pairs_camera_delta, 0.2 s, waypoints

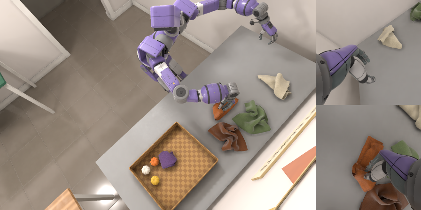R 424 14 1302, -38 65 66, 78 -16 60, 0, tips 15 37 125, 22 53 126, 4 50 126, -13 47 121. L 749 -450 1350, 19 41 89, -72 -56 42, 52, tips 14 -13 124, 21 -80 125, 4 -80 126, -13 -81 122. Base. Camera 1311, -19 -41 -89

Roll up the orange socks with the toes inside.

R: position x=+13 y=+0 z=+10 rotation rx=-1.0 ry=-1.9 rz=-1.1 thumb thumb_x=+2 thumb_y=+18 thumb_z=-6 index index_x=-1 index_y=-11 index_z=-4 middle middle_x=+0 middle_y=-4 middle_z=-2 ring ring_x=+0 ring_y=+0 ring_z=+0 | L: position x=+0 y=+0 z=+0 thumb thumb_x=+0 thumb_y=-1 thumb_z=+0 index index_x=+0 index_y=+0 index_z=+0 middle middle_x=+0 middle_y=+1 middle_z=+0 ring ring_x=+0 ring_y=+0 ring_z=+0 | base forward=+0 left=+0 turn_left=+0.0
